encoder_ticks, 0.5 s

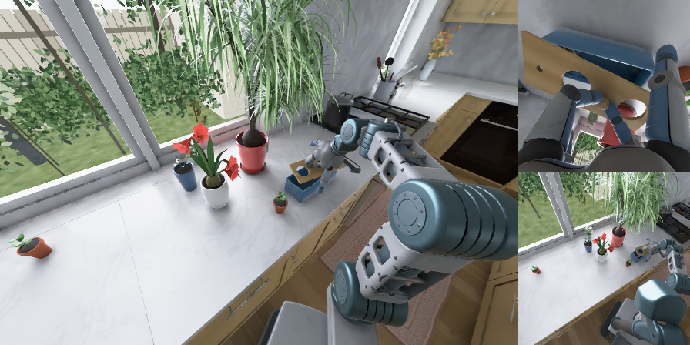R joints -14 -7 -2 107 -18 46 -87, 593 267 1091, 35 36 -87, -58 81 10, 11, tips 0 -15 156, 109 0 150, 0 15 156, -97 0 156. Torso joints 579. Base. Head 30 43. Camera 12 204 1555, 63 36 -69, 50 -87 0
1883,1973,2024,3261,1848,2575,1053,11,0,-15,156,109,0,150,0,15,156,-97,0,156,579,0,0,2048,2387,2542

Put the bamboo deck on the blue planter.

1897,1961,2111,3245,1857,2500,872,0,0,5,143,109,0,150,0,-17,134,-97,0,156,579,0,0,2048,2386,2542
